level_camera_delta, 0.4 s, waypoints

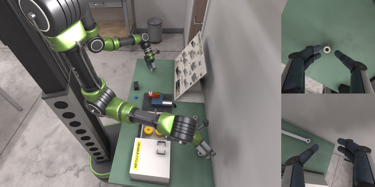R 212 705 276, 59 78 -22, 28 -45 -85, 48, tips 0 -33 145, 12 32 147, -12 32 147. L 17 868 978, 11 99 4, 42 -1 -91, 34, tips 0 25 146, 12 -25 146, -12 -26 146. Base. Camera 901, -6 76 64, 100 8 0

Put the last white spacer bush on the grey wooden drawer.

R499500499500500500501t500501500i500500500m500500500 L502518502496500512486t500492500i500507500m500506500 B500500501
